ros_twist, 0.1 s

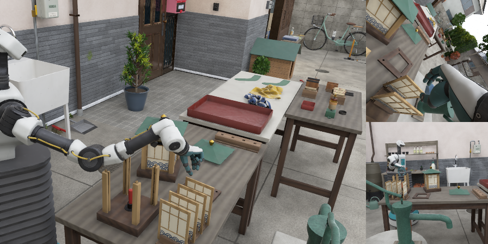R 615 -575 1018, 23 -22 -95, 87 47 10, 27, tips 15 26 124, 24 68 125, 6 68 125, -10 40 66, -22 39 59. Base. Camera -142 -1511 1758, 54 74 -40, 83 -56 8

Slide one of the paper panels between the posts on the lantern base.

twist: {linear: {x: 0.097, y: -0.014, z: -0.082}, angular: {x: -0.05, y: 0.03, z: -0.20}}
gripper: {position: 0.027}
thumb: {thumb_x: 0.000, thumb_y: 0.000, thumb_z: 0.000}
index: {index_x: 0.000, index_y: 0.000, index_z: 0.000}
middle: {middle_x: 0.000, middle_y: 0.000, middle_z: 0.000}
ring: {ring_x: 0.000, ring_y: 0.000, ring_z: 0.000}
little: {little_x: 0.000, little_y: 0.000, little_z: 0.000}
cmd_vel: {linear: {x: 0.000, y: 0.000}, angular: {z: 0.00}}
